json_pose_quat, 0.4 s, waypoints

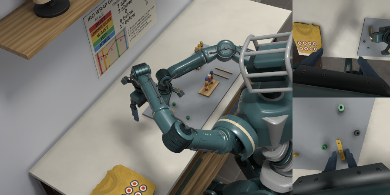R 485 131 847, 1 0 -100, -46 89 0, 28. L 390 342 1087, 0 0 -100, 0 -100 0, 110. Base. Camera -439 1055 2289, 52 -46 -72, -73 -68 -10
{"right": {"position": [0.485, 0.131, 0.847], "rotation": [0.002, -0.237, 0.971, -0.001], "gripper": 0.028}, "left": {"position": [0.390, 0.342, 1.087], "rotation": [0.000, 1.000, 0.001, 0.000], "gripper": 0.110}, "base": [0.000, 0.000, 0.000]}

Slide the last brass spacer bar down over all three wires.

{"right": {"position": [0.485, 0.131, 0.831]}}
